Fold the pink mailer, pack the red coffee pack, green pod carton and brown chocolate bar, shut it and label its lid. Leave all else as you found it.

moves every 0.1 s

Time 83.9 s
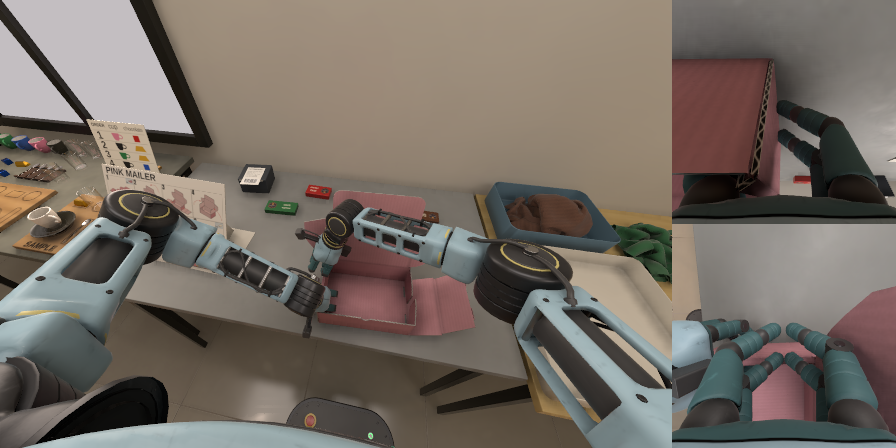C549 R489645337467594506517500599004t519489631i519510631m481508630r481492630e565575288 L489665321506592538401500516007t519499627i519476630m481478629r481499628e424571309

R508500498500498501500m500511504r500494504
R510505496r500493504 Lr500493496
R509512496500498501500r500493503
R508516497
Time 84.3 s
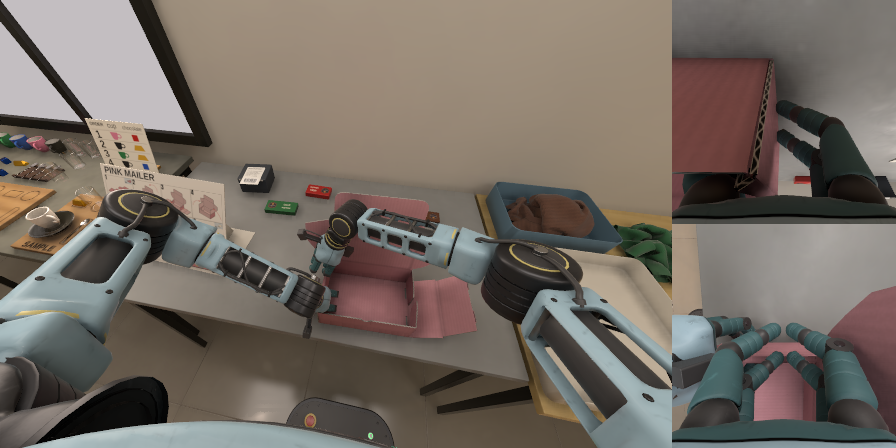C549 R490645336466594506515499599004t519489631i519510631m481511632r481492632e568575287 L489665320506592538401500516007t519499627i519476630m481477629r481498627e424570308

R507517498r500491502 Lt500498498m500508498r500491494
Lt500498499
Rr500490503 Lm500509498
Rr500489503 Lr500492495
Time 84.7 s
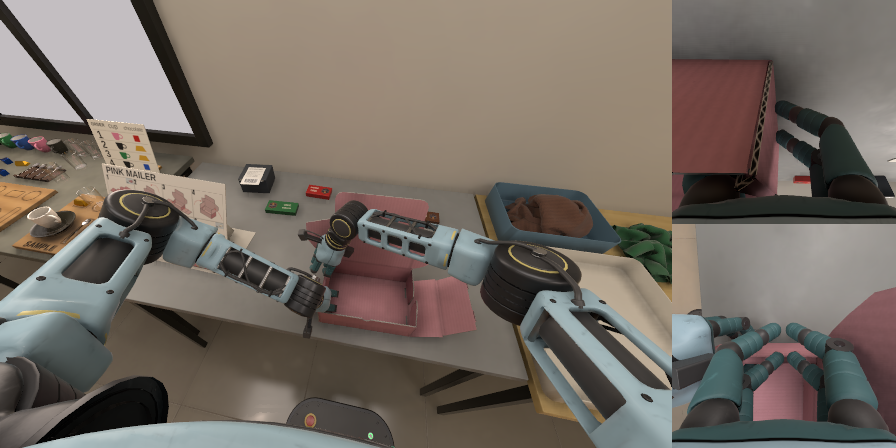C549 R490645337466594507516498599004t519489631i519510631m481511631r481492630e568576287 L489665321506592538401500516007t519498626i519475630m481476630r481497626e425571309

Rm500507503
Rr500489503 Lm500510497
Rr500488504
hold
R508509497r500488504
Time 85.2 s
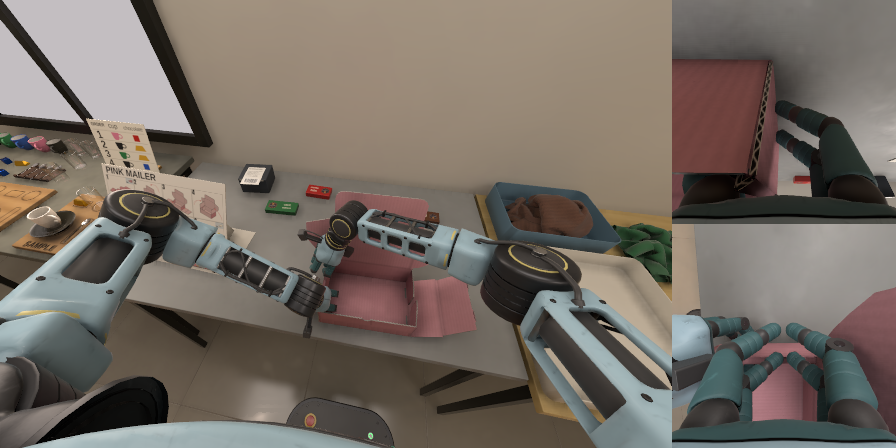C549 R490645337466594507516498599004t519489631i519510631m481511631r481492630e568576287 L489665321506592538401500516007t519498626i519475630m481476629r481497626e425571309

R508499497r500487504
R508492498 Lr500493496
R508486500499500500500r500487504 Lr500493496
R507485500
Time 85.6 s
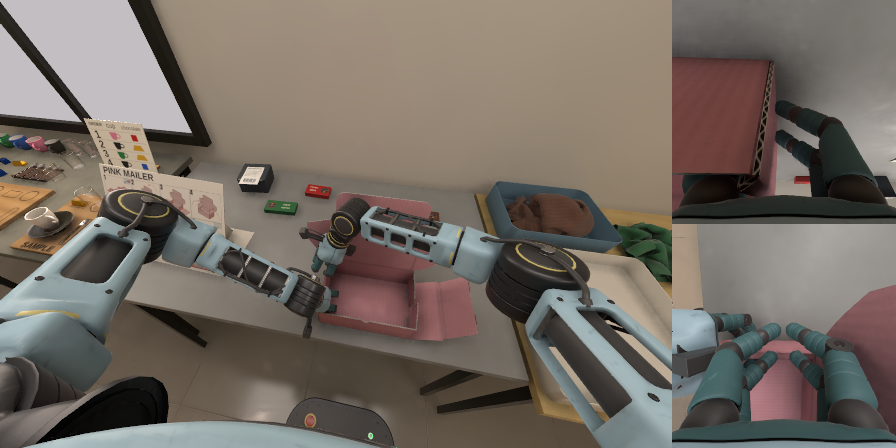C549 R491643336466594506516499599005t519489631i519510631m481515633r481482633e569575286 L489665320506592538401500516006t519498626i519475629m481475629r481496626e423570307

R504489499m500503501r500497501 Lm500510498
R502499498m500501500r500507498 Li500503500r500492495
R501509499r500509497
R501515499m500499499r500508497
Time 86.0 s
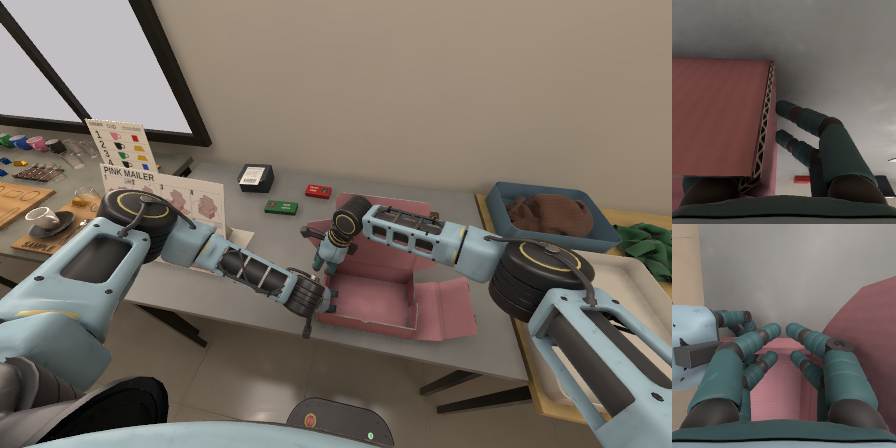C549 R492643336466594506516499599005t519489631i519510631m481515633r481486632e570574286 L489665320506592538401500516007t519498626i519475630m481475630r481496626e423570307

R501517499m500498499e494505499
R501516499m500498499
R501519498499500500500m500499500 Lt500498499
R500519497
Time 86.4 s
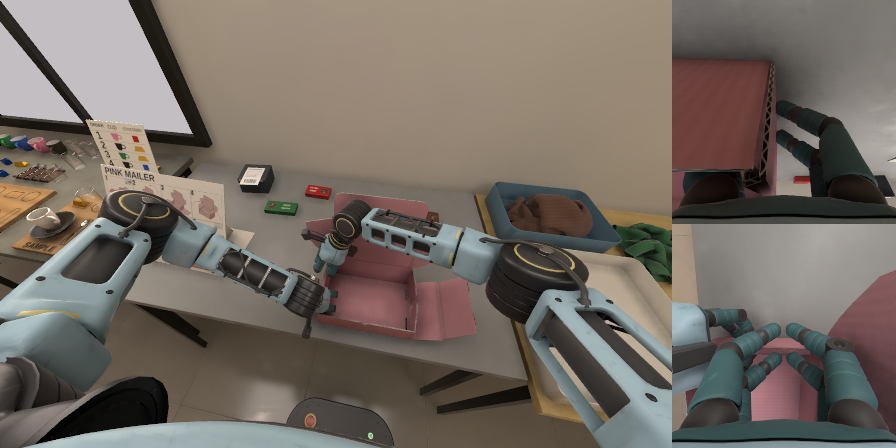C549 R492645337467594507516498599005t519489631i519510631m481511630r481490630e569575287 L488665320506592538401499516007t519498626i519475630m481475630r481497627e423571308

R499517497
Rr500499502
Rm500501503
Rr500499503
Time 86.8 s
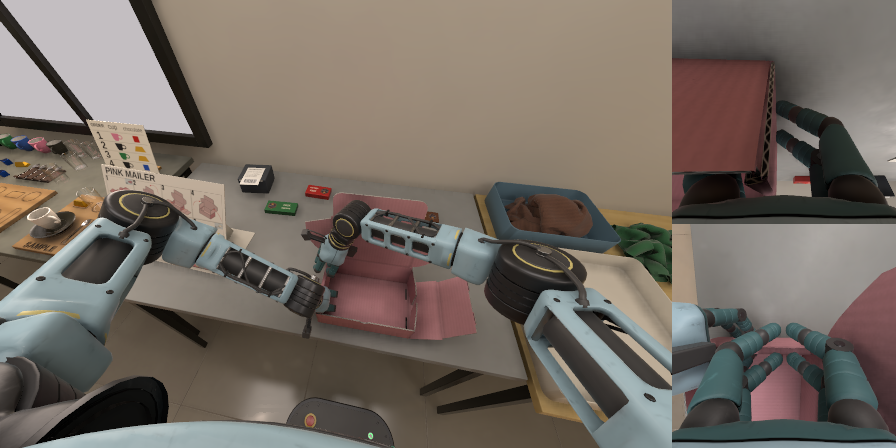C549 R492646337467594507516498599005t519489631i519510631m481511630r481491629e568575287 L488665321506592538401499516007t519498626i519475630m481475630r481497627e423571308

hold
Rm500501504r500498504
hold
Rr500497503
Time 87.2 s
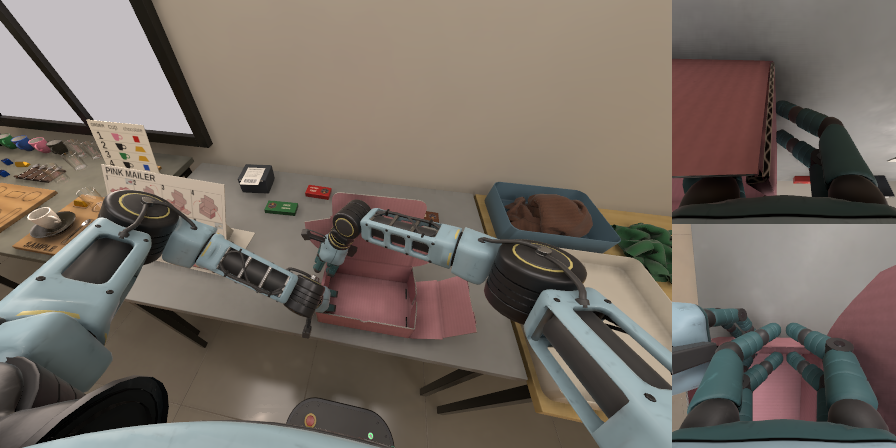C549 R492645337467594507516498599005t519489631i519510631m481510631r481491631e568575288 L488665321506592538401499516007t519498626i519475630m481475630r481497627e423571309

hold
Rr500496503
hold
hold
Rr500495503
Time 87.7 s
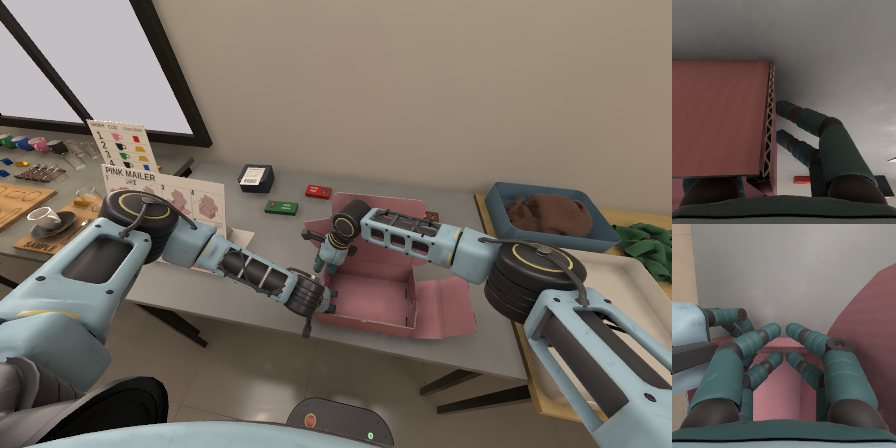C549 R492645337467594507516498599005t519489631i519510631m481510631r481491631e568575288 L488665321506592538401499516007t519498626i519475630m481476630r481497627e423571309

R499511498 Lt500494496i500513496m500519494r500484489
R500496498499501501500r500495502 Lt500485490i500528488m500533484r500473477
R505482495499502501500t500492500i500509500m500511502r500485502 Lt500484488i500531485m500536481r500471473
R517469489499502502500t500490500i500511500m500515501r500481501 Li500530486
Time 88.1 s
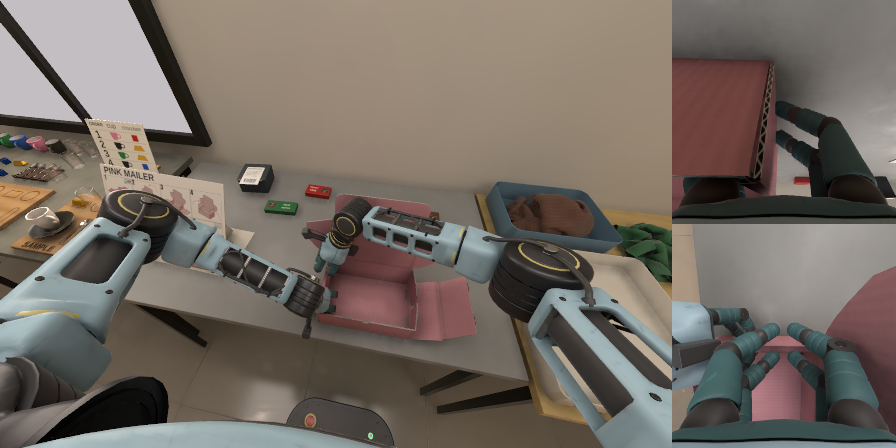C549 R493644336467594506517499599007t519488631i519511631m481512633r481487633e570574286 L489665320506592538401500516003t519496625i519477630m481476630r481496626e423570307

R534463482m500511499r500489499 Lr500473474
R549469475500501501500m500504498r500498498e557483487 Lt500486490
R558477472r500503498e561485480 Lr500473475
R562482471500499500500m500499499e560486474
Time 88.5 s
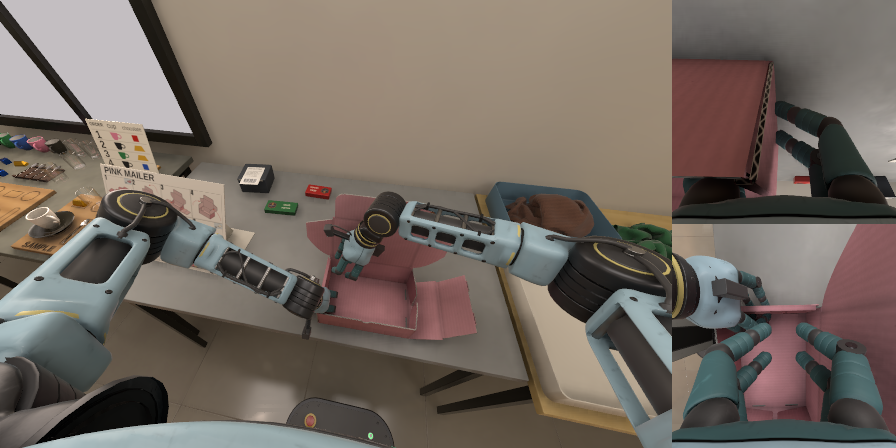C549 R509633328466594508519499598025t519480631i519520631m481521632r481478631e587569283 L489665320506592538401500516003t519496625i519477630m481477630r481495626e423570307

R563485472501495500500e558488468
R564487473504489499500
R564490474507482499500
R563493476510475499500
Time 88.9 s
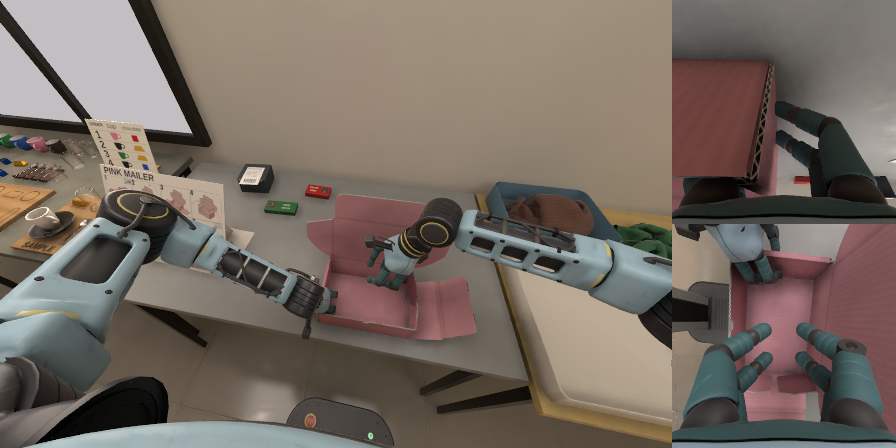C549 R530629320465593509506493600025t519479631i519521631m481521631r481479631e607565271 L489665320506592538401500516003t519496625i519477630m481477630r481495626e423570307

R561496479512470499500
R559498481513467499500
R558498483514466499500
R557498483514466499500
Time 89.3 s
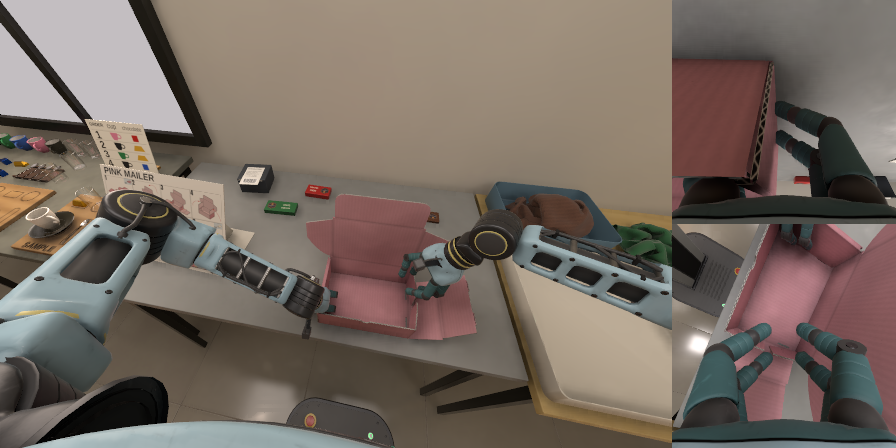C549 R549628314462592510470477593025t519479631i519521631m481521631r481479631e619564254 L488665320506592538401500516003t519496625i519477630m481477630r481495626e423570307

R557498483514466499500
R556499483514466498500
R556499483515466498500
R555499483515466499500
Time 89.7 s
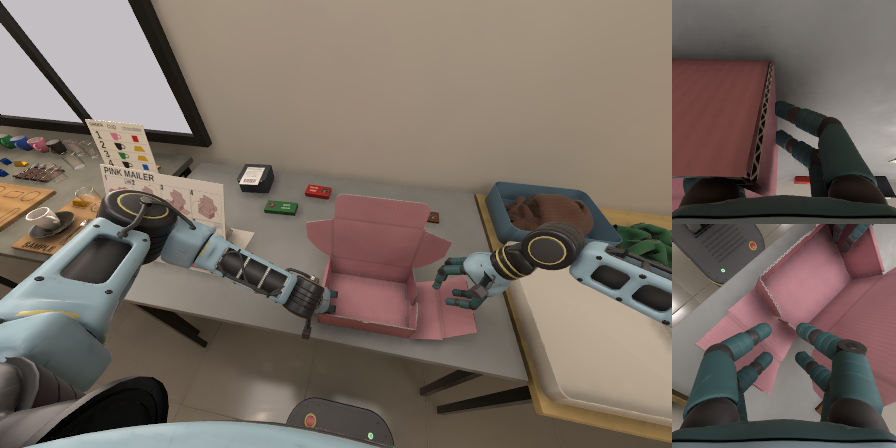C549 R568627309460591511437464569025t519479631i519521631m481521631r481479631e626562239 L488665320506592538401500516003t519496625i519477630m481477630r481495626e423570307

R555499483515466499500
R555499484515466499500
R555504484514468500500 Lt500487491m500536481
R553516485513471502500
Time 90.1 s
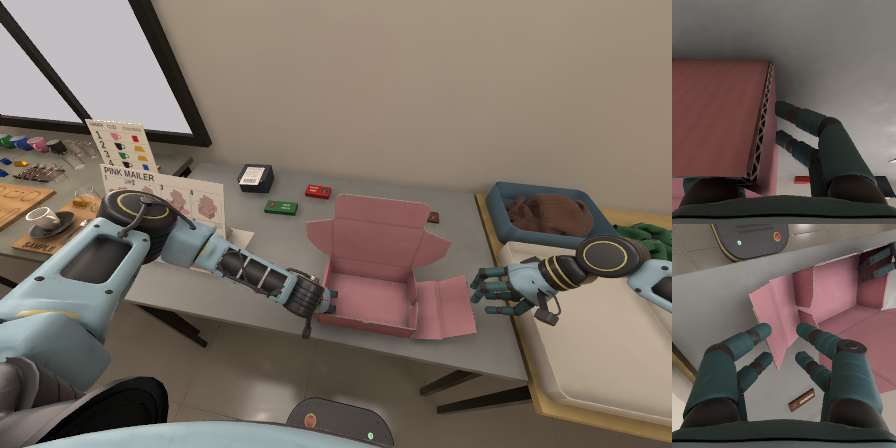C549 R587628304455589510417455534025t519479631i519521631m481521631r481479631e628559227 L488665320506592538401500516003t519496625i519477630m481477630r481495626e423570307

R547531487511477504500
R534546491509486506500
R520554495506493506500e498513513
R506555498503498505500e496517518
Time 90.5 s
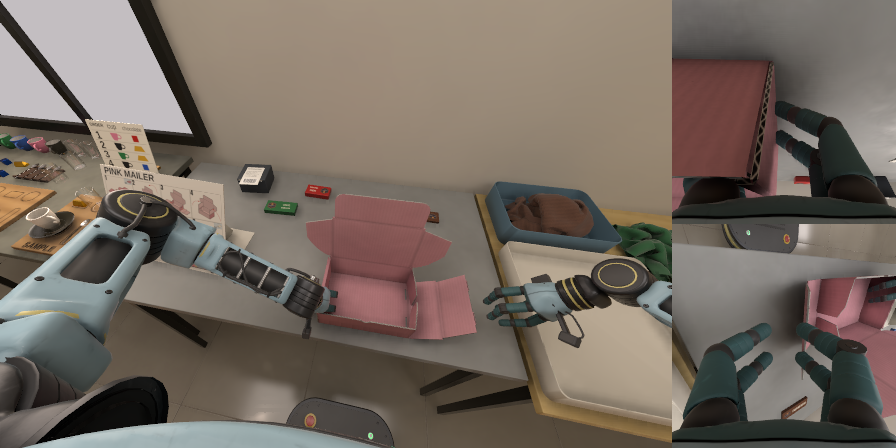C549 R598643301447584510417446516025t519479631i519521631m481521631r481479631e628561226 L488665320506592538401500516003t519496625i519477630m481477630r481495626e423570308

R498545500502500504500e496515519
R495528499501500502500
R496513499
hold
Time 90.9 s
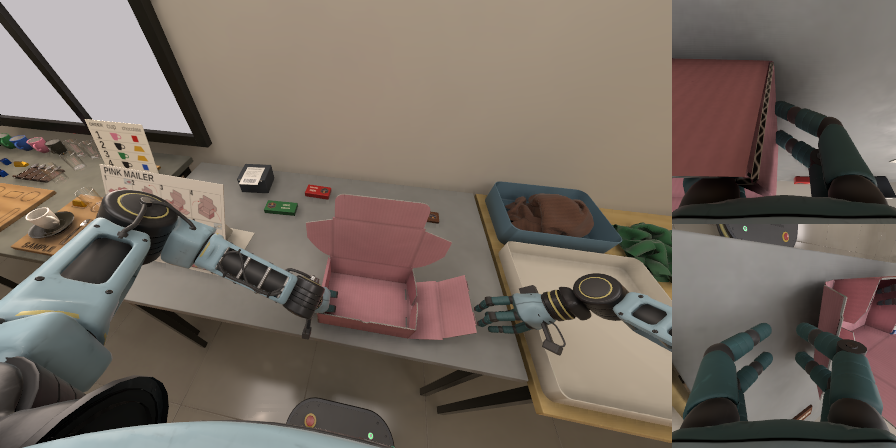C549 R597652301445583511419444515025t519479631i519521631m481521631r481479631e627565230 L488665320506592538401500516003t519496625i519477630m481477630r481495626e423570307

hold
hold
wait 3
R498498500 L497500500
R497498500 Lt500488492m500536480
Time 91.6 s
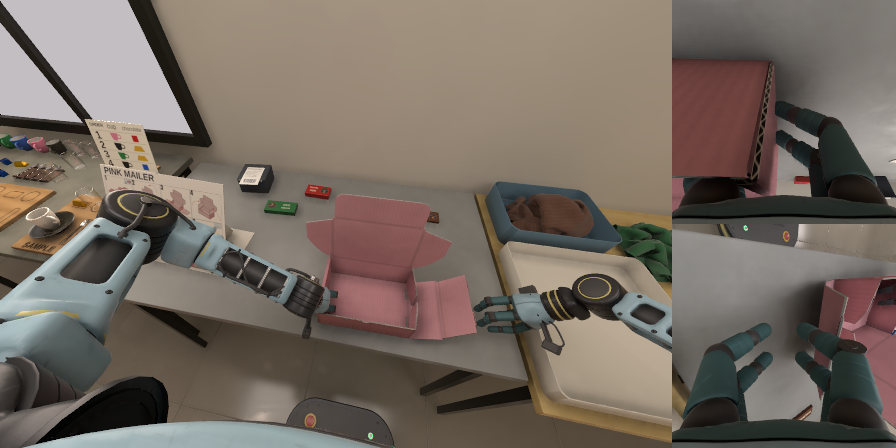C549 R597652301445583511419444515025t519479631i519521631m481521631r481479631e627565231 L488665320506592538401500516003t519496625i519477630m481477630r481495626e423570307

hold
L498500499
hold
hold
R489501502501500506500
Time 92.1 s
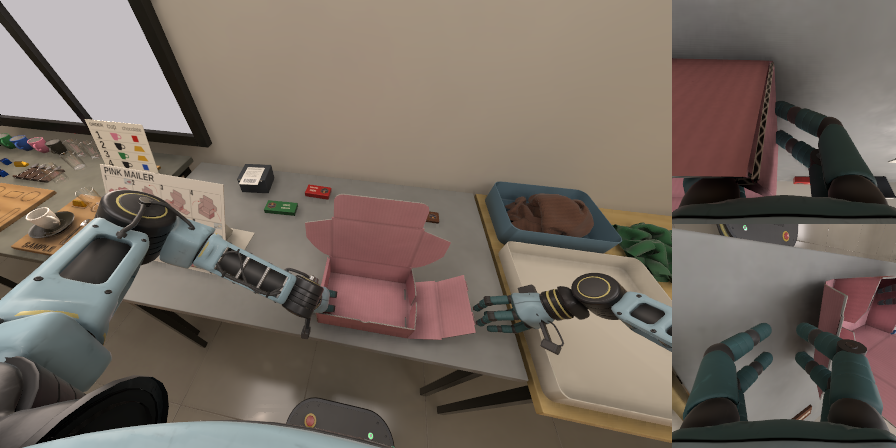C549 R596652301445583511419444515025t519479631i519521631m481521631r481479631e627565231 L488665320506592538401500516003t519496625i519477630m481477630r481495626e422570307

R479501505502500512500t500498500i500502500m500502500r500498500
R470498507503499515500
R466492507503499514500t500495500i500505500m500504500r500496500
R465484506502500510500i500504500
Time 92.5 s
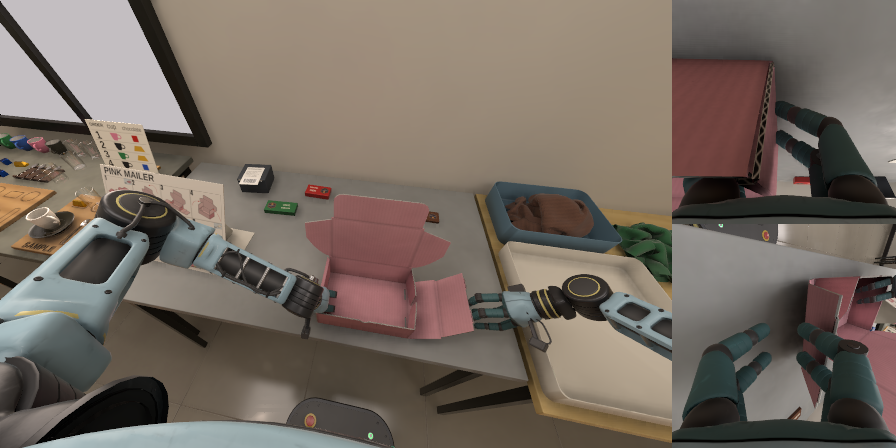C549 R588652303434574512427433513030t519477631i519523631m481523631r481477631e626568233 L488665320506592538401500516003t519496625i519477630m481477630r481496626e422570307

R465479506
R463482505
R461490505
R460499506
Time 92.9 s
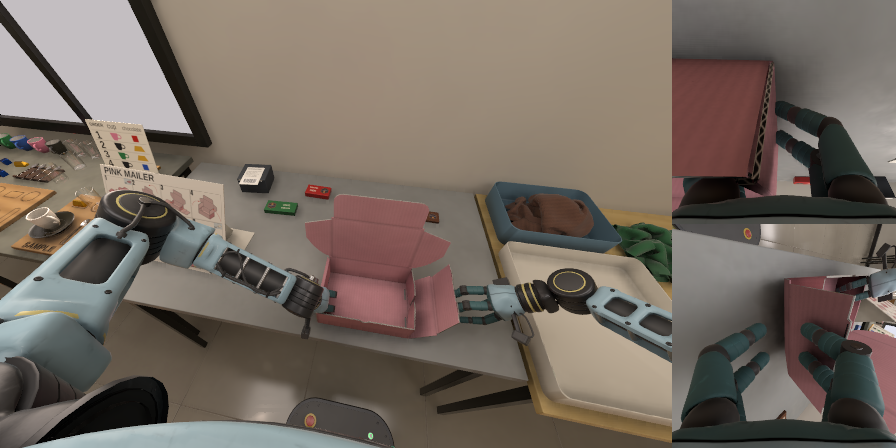C549 R576646306430571513430429512035t519474631i519525631m481525631r481475631e626568234 L488665320506592538401500516003t519496625i519477630m481477630r481496626e422570307

R461504506e495506517
R461503506
R461500506
R461499505
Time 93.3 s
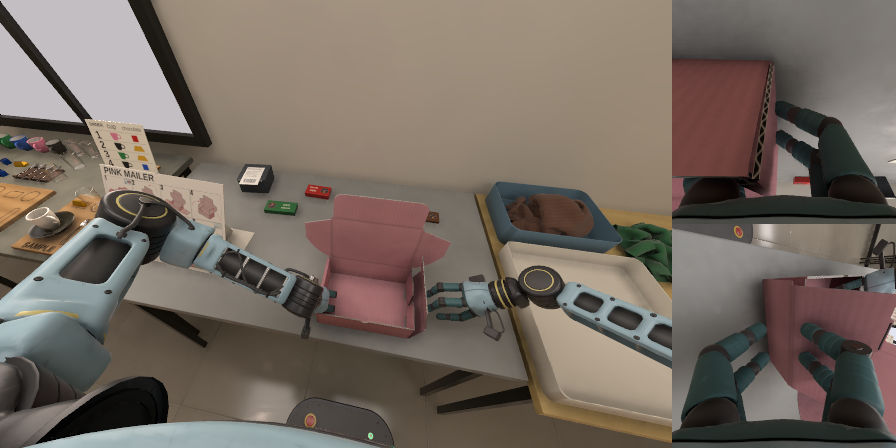C549 R563647308430571513431429512035t519474631i519525631m481525631r481475631e624570239 L488665320506592538401500516003t519496625i519477630m481477630r481496626e422570307

R463500505500500498500
R468504504499500492500i500501500
R473507503498500485500m500501500
R480509502499500480500m500502500e491490529
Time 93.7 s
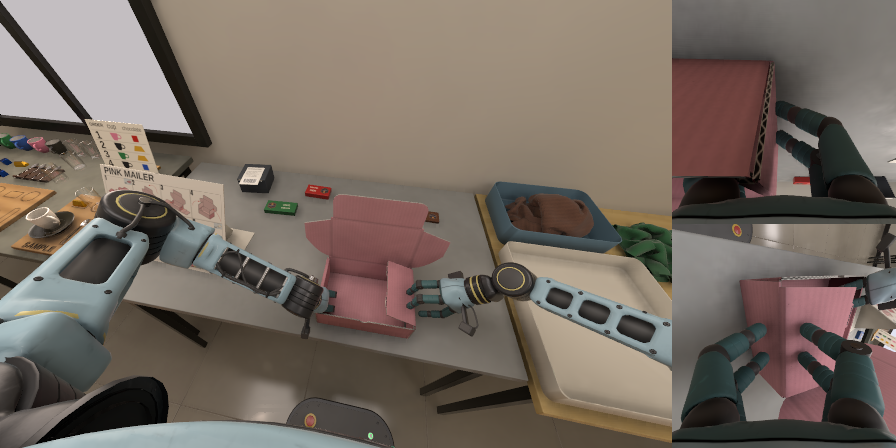C549 R553648310436575512426434513035t519474631i519525631m481524631r481475631e622570245 L488665320506592538401500516003t519496625i519477630m481477630r481496626e422570307

R485508501500501477500t500501500
R490507500502501476500
R493507499503501476500r500501500
R494508498504502476500
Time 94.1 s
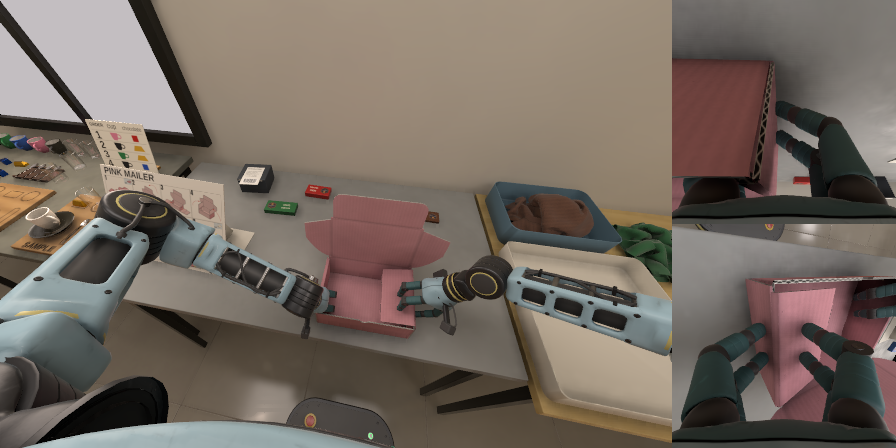C549 R549651310457589513411456513036t519474631i519526631m481526631r481474631e619566254 L488665320506592538401500516003t519496625i519477630m481477630r481496626e422570307

R495509498505503476500m500499500
R496512498507503476500t500502499i500499500r500502500
R497515498509504477500i500499500 Lt500489493
R498519497511504479500t500507498i500491498m500492498r500509498
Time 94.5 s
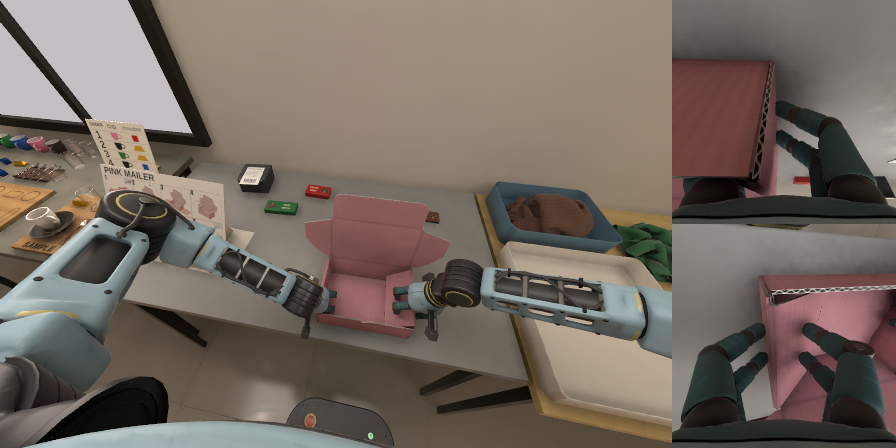C549 R549655310483597520403480514037t519474631i519527631m481525631r481474631e615567261 L488665320506592538401500516003t519496625i519477630m481477630r481496626e423570307

R499523497513504481500
R500526497514504484500t500507499i500490498m500492498r500509498e481519515
R499527497514503487500t500507498i500491498m500493498r500510497
R500519497510502491500t500508498i500492498m500493498r500511497
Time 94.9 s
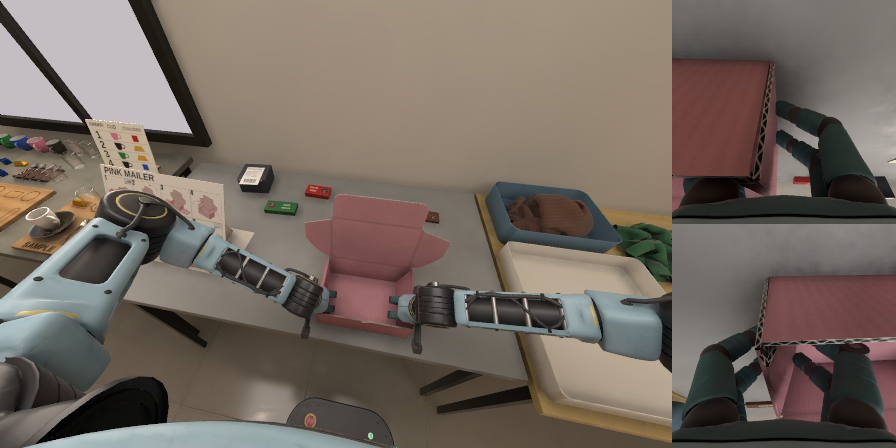C549 R549662309503594534401497517024t519479630i519519629m481517629r481479630e609573266 L488665320506592538401500516003t519497625i519477630m481477630r481496626e423570307

R501510497t500508498i500492498m500493498r500512497
R503504498t500508498m500493498r500513496
R503502498t500508498i500493498m500493498r500513496
R504501498i500492498m500492497r500513496
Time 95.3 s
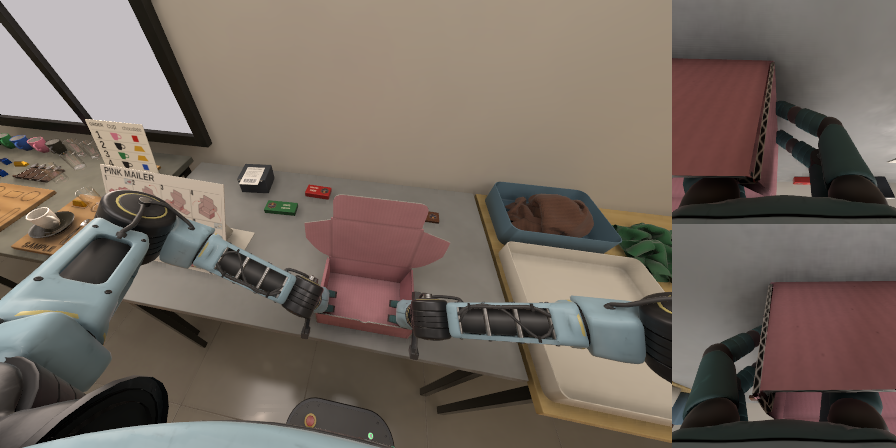C549 R550665309507592539402500518017t518483629i519516629m481513628r481483629e608574266 L488665320506592538401500516003t519497625i519477630m481477630r481496626e423570307

R504501498t500507498i500491497m500491496
R505501498t500507498i500490496m500489495r500513495
R505500498i500489496m500488495r500513495
Rt500506498i500487495m500486494r500513495
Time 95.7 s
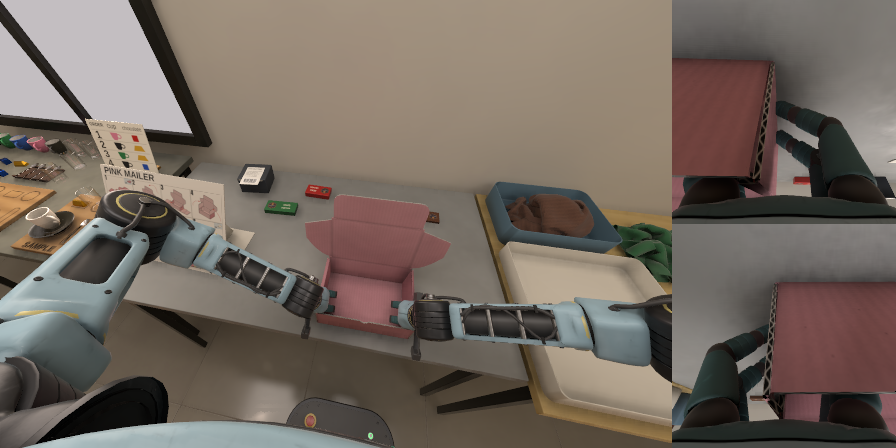C549 R551665309507592538402500517012t518486628i519515628m481513628r481486628e609574265 L488665320506592538401500516003t519497625i519477630m481477630r481496626e423570307

Rt500506498i500486495m500485493r500513495
Rt500506498i500486494m500484492r500514494
Rt500506498i500486494m500483492r500514494
Rt500506497i500486493m500483490r500515493
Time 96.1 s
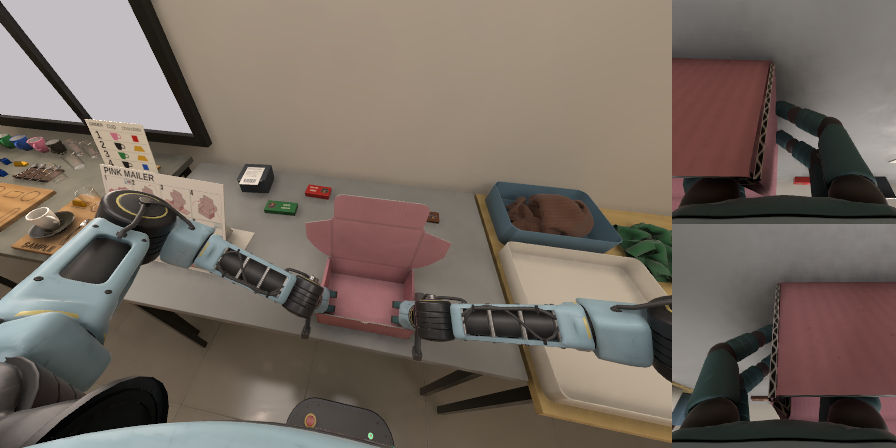C549 R551665309507592538402500517008t518488628i519512628m481511628r481489628e609574265 L488665320506592538401500516003t519497625i519477630m481477630r481496626e423570307

Rt500507498i500485493m500482490r500515493
Rt500507497i500485492m500481489r500516492
Rt500507497i500484491m500480488r500517491
Rt500508497i500483491m500479487
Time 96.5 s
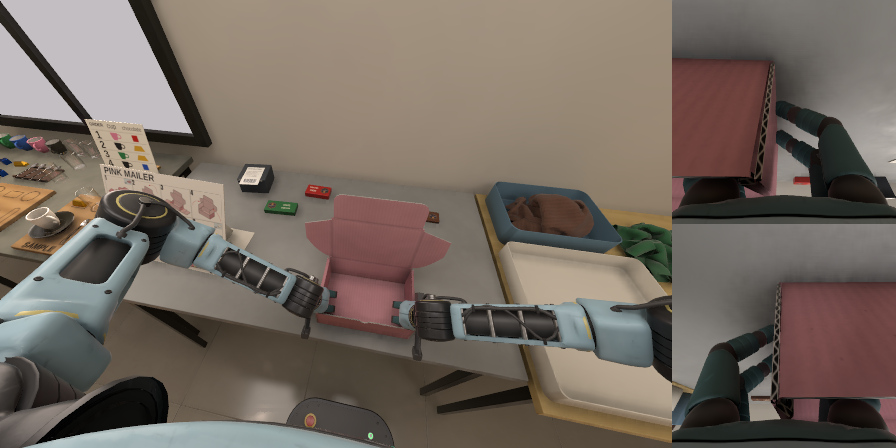C549 R552665309507592538402500517005t518489627i519511628m481510627r481490627e609574265 L488665320506592538401500516003t519497625i519477630m481477630r481496626e423570307

Rt500508497i500482491m500478487r500518491
R501499499t500509496i500482490m500477485r500519490
Ri500481490m500476485r500520490
Rt500510496i500480489m500475484r500521489
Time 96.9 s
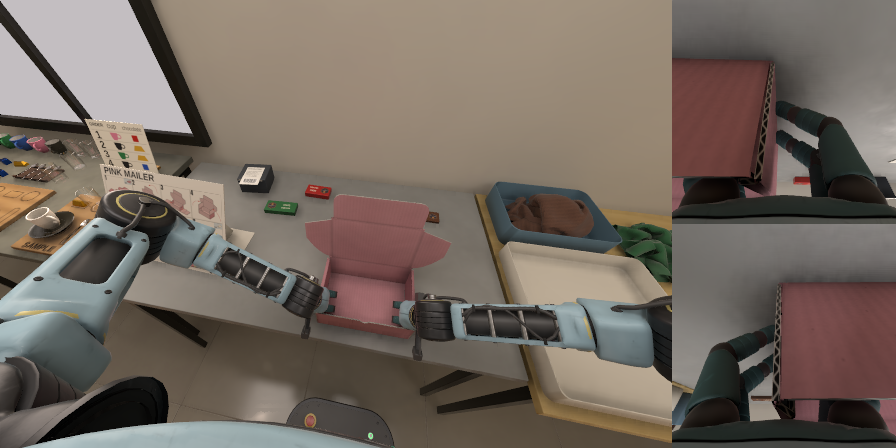C549 R552665309507592538402500517004t518490627i519510628m481509627r481490627e609574265 L488665320506592538401500516003t519497625i519477630m481477630r481496626e423570307

Rt500510495i500479487m500474482r500522488
Rt500511495i500478487m500473481r500522487
Ri500477486m500472480r500523486
Rt500512495i500476485m500472479r500524486
R499499498t501510495i500478486m500474482r500522487 Lt500494497i500516494m500520492r500484489
R499499497501501500500t501507497i500483490m500479486r500517491 Lt500501500i500501500m500499500r500500501
R498499497t500504499i500487493m500482489r500514494 Lt500502500i500498500m500498500r500502500
Rt500503499i500489494m500484490r500511495 Lt500504500i500496500m500496500r500504500
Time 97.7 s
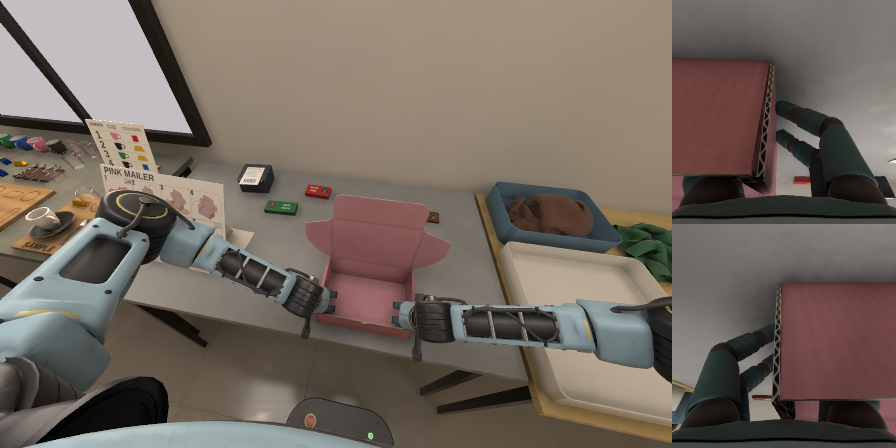C549 R552665308508592539402500518005t519489627i519510628m481509627r481490627e609574265 L488665320506592538401500516008t519499626i519475630m481474630r481498627e423570307

Rt500502500i500491496m500486491r500509496 L501500499t500517502i500491500m500492500r500517501
Rt500501500i500493496m500485491r500509496 L504500499t500521504i500490501m500490501r500525503
Rt500501500i500494497m500486492r500508497 L506499498t500518504i500494501m500494501r500521504
Rt500501500i500495498m500487493r500507497 L507499498t500510503i500500501m500500501
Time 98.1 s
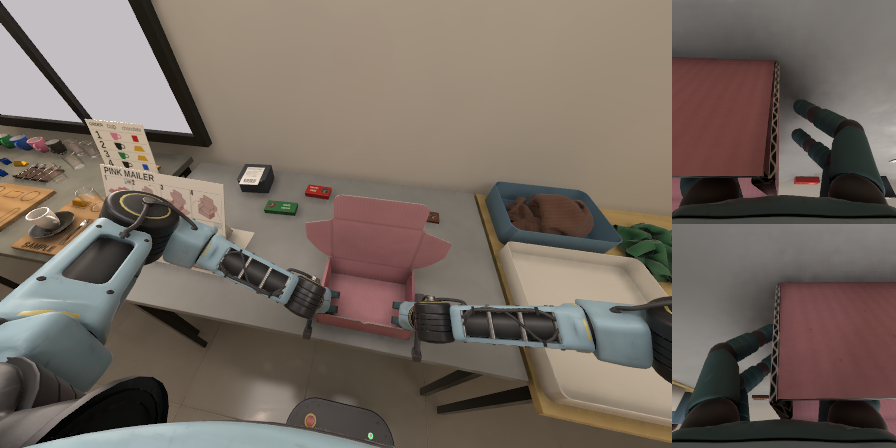C549 R551665308508592539402500518006t519488628i519510628m481509627r481489628e609575265 L489665320506592538401500516036t519519630i519467631m481466631r481519630e424571307

Ri500496498m500488493 L506491494t500505502m500506501
Rt500501500r500507498 L502477489i500504500m500509500e497486503
Ri500497499m500489494 L499462483i500506500m500510500
Rr500507498 L497452479i500508500m500507500
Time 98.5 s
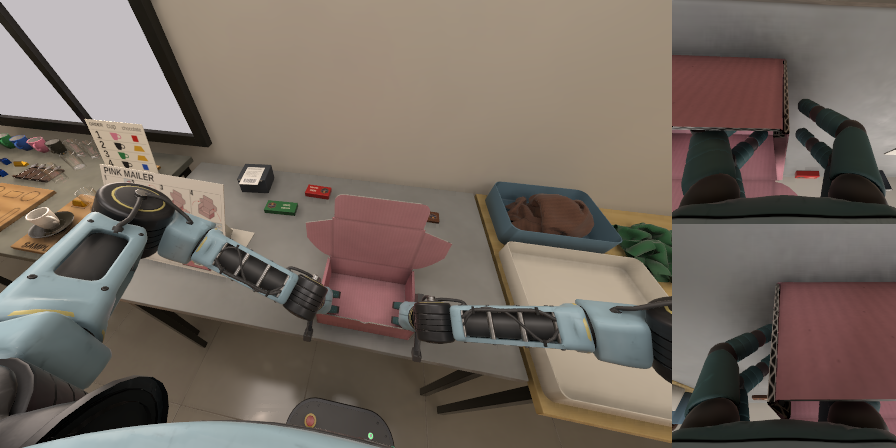C549 R551665308507592539402500518007t519487629i519510628m481509626r481488628e609574265 L490657316506592538401500516035t519522631i519471631m481475631r481522631e423568308

Rm500490494 L501452481497495498500i500507500
L507458488493486496500i500505500
L515468496489477493500
L521477503487471491500
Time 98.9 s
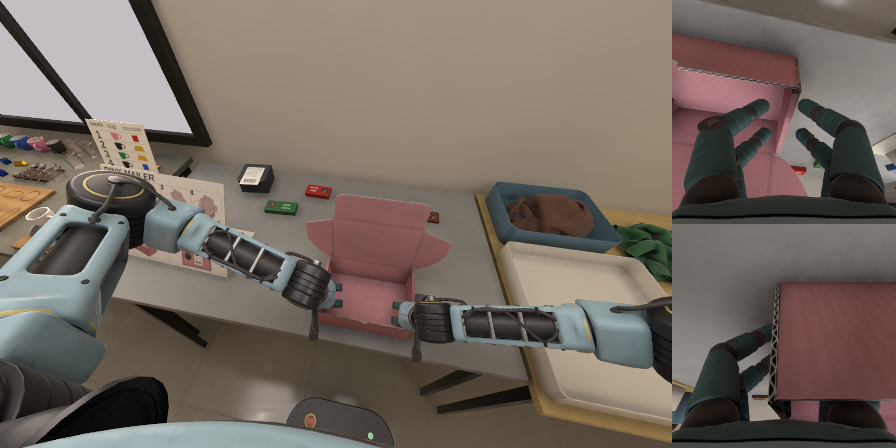C549 R551665308508592539402500518007t519487629i519510628m481509626r481488628e609575265 L493644313505595531400506499029t519522631i519477631m481477631r481522631e421562308

L523484506486469490500e508500503
Ri500498499 L523487508485467490500
L523487508485467490500
L524487508485467489500
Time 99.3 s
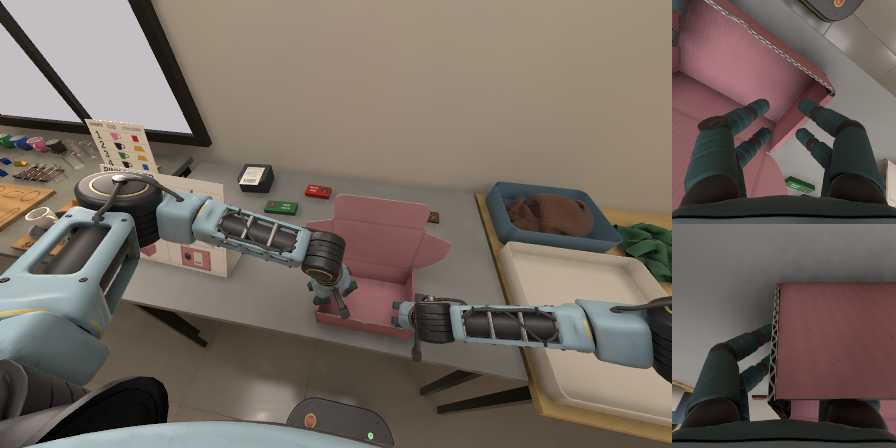C549 R551665308507592539402500518007t519487629i519510628m481509626r481488628e609574265 L501639315507598517409513461029t519522631i519477631m481477631r481522631e424563309

L524488508486468489500
L523488508486468489500
L523489508486468489500
L523488508485467490500
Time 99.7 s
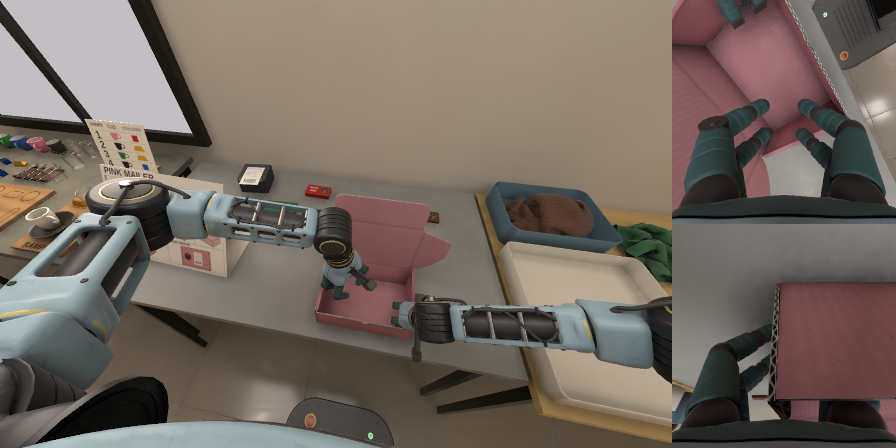C549 R551665308507592539402500518007t519487629i519510628m481509626r481488628e609574265 L509636318515599504432513428029t519522631i519477631m481477631r481522631e426565309

L524489508485467490500e508506501
L526489509485467489500e509506501
L534490509486469489500t500488500i500511500m500512500r500489500
L543493508487471490500i500512500
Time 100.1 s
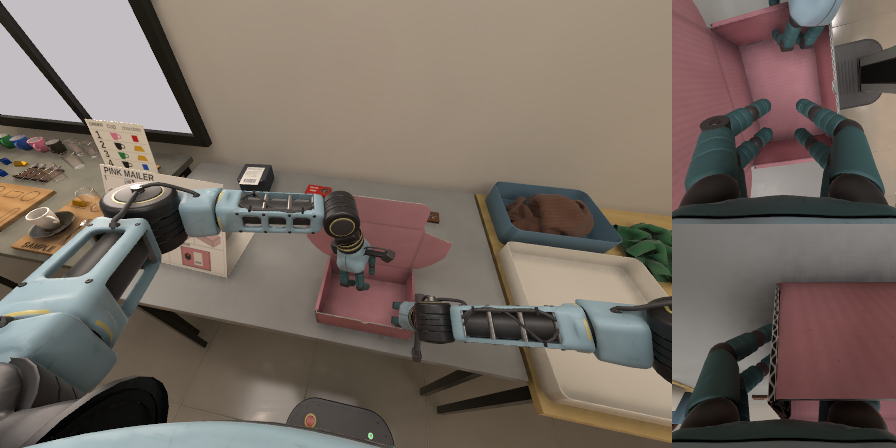C549 R551665308508592539402500518007t519487629i519510628m481509626r481488628e609574265 L519632321527596495465504406019t519517632i519481631m481482631r481518631e429568309

L554497507490477492500t500494500i500506500m500506500r500495500
L562502506494485495500t500495498i500507498m500508498r500493498
L567506504t500498500i500503500m500503500r500497500
L570508503t500494498i500507498m500507497r500493498e571505494
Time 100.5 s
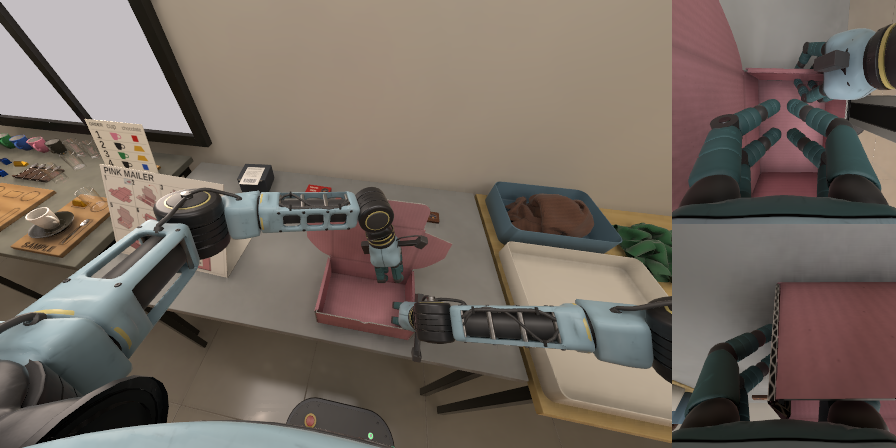C549 R551665308508592539402500518007t519487629i519510628m481509626r481488628e609574265 L540633323533594492482498402005t519510631i519489630m481490631r481511630e445572310

L562514502t500491497i500512495m500512495r500489495e566506489
L548523501t500501501i500499501m500499501r500502501e556508486
L530530500i500497502r500503502
L515533500m500496502
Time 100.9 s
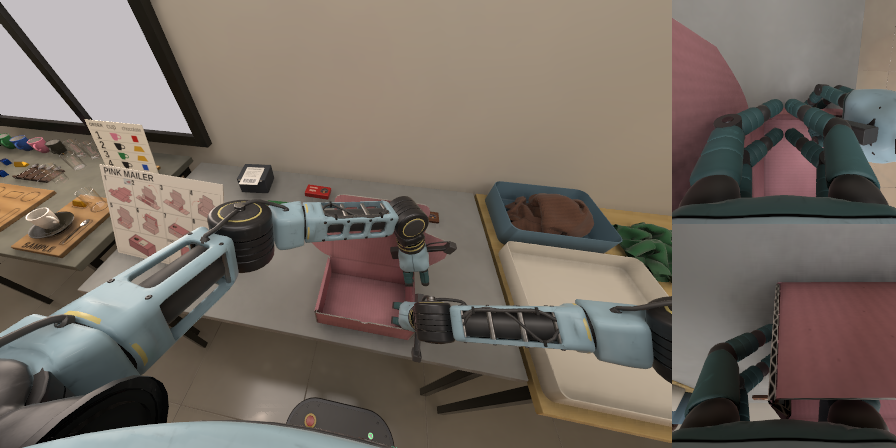C549 R551665308507592539402500518007t519487629i519510628m481509626r481488628e608574265 L555641324533594491482497402003t519509631i519491631m481491631r481510630e464574306

L504531499t500502500
L500527499
L499519498
Rm500491495r500508496 L499518499
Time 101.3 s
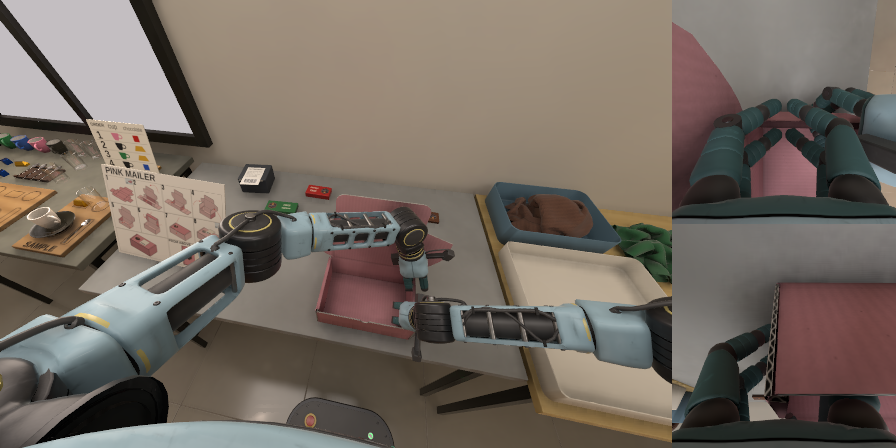C549 R552665309508592539402500518007t519487629i519510628m481508626r481487629e609575266 L557646325534594493482499402005t519511631i519490631m481490630r481509630e468578305

Rr500509496
Ri500499500 Lm500499502r500501502
hold
Lm500498503r500501503
Lr500502503
